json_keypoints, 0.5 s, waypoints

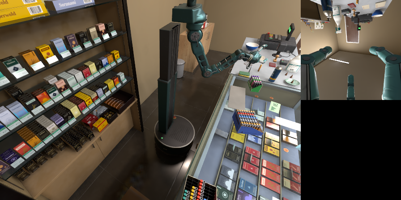R 565 326 1269, 43 90 0, -76 36 54, 109, tips 0 -63 152, 54 31 152, -55 32 153. Base. Camera 386 -1114 1826, -41 62 -67, 86 51 -5
{"arm": {"points": [513.8, 217.8, 1269.1, 614.2, 302.8, 1233.9, 516.5, 349.5, 1303.8], "thumb": [0.0, -62.8, 152.3], "index": [54.0, 31.2, 152.5], "middle": [-54.6, 31.5, 152.6]}, "base": [0.0, 0.0, 0.000]}

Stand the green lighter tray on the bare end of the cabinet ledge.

{"arm": {"points": [524.0, 221.0, 1259.4, 624.5, 290.3, 1198.7, 504.6, 337.8, 1191.9], "thumb": [0.0, -62.5, 152.3], "index": [54.2, 31.5, 152.4], "middle": [-54.3, 31.0, 152.5]}}
